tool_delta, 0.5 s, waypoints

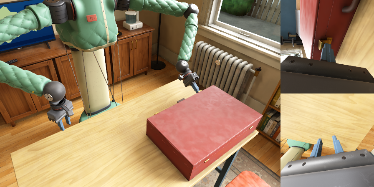R -358 746 675, 0 100 0, -45 0 -90, 33. L 391 841 1057, 48 50 -72, -30 86 40, 0. Base. Camera 939, 0 63 78, 100 -1 0

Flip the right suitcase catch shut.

R500499500 L521524462502500500500 B500500500
